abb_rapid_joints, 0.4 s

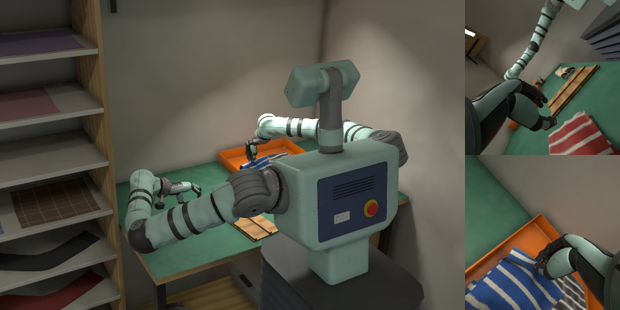R joints 81 37 -67 59 74 -68 65, 704 -158 68, -6 0 -100, 100 -1 -6, 0, tips 13 36 102, 18 48 104, 4 48 104. L joints 36 57 -25 90 148 -82 -54, 478 206 91, 0 -48 -88, 0 88 -48, 30, tips 13 -18 105, 18 -60 106, 4 -60 105. Torso joints 195. Base. Camera -892 842 1013, 78 -44 -44, -49 -87 2
T_ROB_R: MoveAbsJ [80.5,36.7,-67.0,58.6,73.7,-67.6,65.0], vmax, fine, tool0;
T_ROB_R: g_MoveTo 0.0;
T_ROB_R: Set_thumb [12.9,35.7,102.4];
T_ROB_R: Set_index [17.8,47.9,104.3];
T_ROB_R: Set_middle [4.0,47.8,104.0];
T_ROB_L: MoveAbsJ [36.3,57.1,-24.9,90.2,147.6,-82.4,-53.7], vmax, fine, tool0;
T_ROB_L: g_MoveTo 29.8;
T_ROB_L: Set_thumb [12.6,-18.1,104.9];
T_ROB_L: Set_index [17.7,-60.5,105.5];
T_ROB_L: Set_middle [3.5,-60.5,105.3];
Set_torso [195.5];
Set_base [0.0,0.0,0.0];

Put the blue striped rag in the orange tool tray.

T_ROB_R: MoveAbsJ [79.3,34.2,-67.6,54.0,67.5,-60.4,63.6], vmax, fine, tool0;
T_ROB_R: Set_thumb [14.3,47.9,97.2];
T_ROB_R: Set_index [17.1,38.2,100.3];
T_ROB_R: Set_middle [4.1,44.5,102.7];
T_ROB_L: Set_thumb [12.6,-18.2,104.9];
T_ROB_L: Set_index [17.7,-60.4,105.6];
T_ROB_L: Set_middle [3.8,-60.8,105.7];
Set_base [0.0,-0.1,0.0];
